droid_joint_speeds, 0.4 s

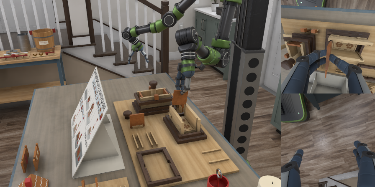R joints 18 38 40 -13 -115 -19, 569 -399 -15, 0 0 -100, 100 0 0, 126, tips 0 -75 146, 12 74 147, -12 74 147. L joints 46 10 116 -23 -101 -131, 379 557 174, 15 -10 -98, -20 97 -13, 1, tips 0 9 144, 12 -9 146, -12 -9 145. Torso joints 813. Base. Camera 565 1639 699, 0 -90 -44, -100 2 -4

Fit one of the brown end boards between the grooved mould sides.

[0.00, 0.00, 0.00, 0.00, 0.00, 0.00, 0.00, 0.000, 0.000, 0.000, 0.000, 0.000, 0.000, 0.000, 0.000, 0.000, 0.01, -0.03, -0.01, 0.01, 0.04, 0.01, 1.00, 0.000, 0.000, 0.000, 0.000, 0.000, 0.000, 0.000, 0.000, 0.000, 0.000, 0.000, 0.000, 0.000]
